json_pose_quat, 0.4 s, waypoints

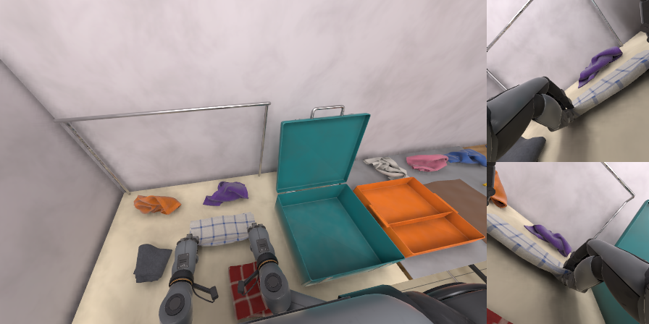R 366 -90 33, 51 0 -86, 86 0 51, 0, tips 17 41 122, 24 55 124, 6 54 124, -13 50 120. L 365 128 33, 51 2 -86, -86 0 -51, 0, tips 17 -42 122, 24 -56 124, 6 -56 124, -13 -50 121. Base. Head -10 45. Camera 130 -14 681, 70 -12 -71, -17 -98 0
{"right": {"position": [0.366, -0.090, 0.033], "rotation": [0.187, 0.681, 0.683, 0.188], "gripper": 0.000, "thumb": [0.017, 0.041, 0.122], "index": [0.024, 0.055, 0.124], "middle": [0.006, 0.054, 0.124], "ring": [-0.013, 0.050, 0.120]}, "left": {"position": [0.365, 0.128, 0.033], "rotation": [0.191, -0.685, 0.680, -0.180], "gripper": 0.000, "thumb": [0.017, -0.042, 0.122], "index": [0.024, -0.056, 0.124], "middle": [0.006, -0.056, 0.124], "ring": [-0.013, -0.050, 0.121]}, "base": [0.000, 0.000, 0.000], "head": [-0.174, 0.786]}

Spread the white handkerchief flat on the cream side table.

{"right": {"position": [0.353, -0.090, 0.031], "rotation": [0.229, 0.668, 0.669, 0.231], "thumb": [0.018, 0.050, 0.119], "index": [0.024, 0.048, 0.122], "middle": [0.006, 0.052, 0.123]}, "left": {"position": [0.353, 0.127, 0.031], "rotation": [0.233, -0.673, 0.665, -0.226], "thumb": [0.018, -0.048, 0.120], "index": [0.024, -0.050, 0.122], "middle": [0.006, -0.054, 0.123]}}
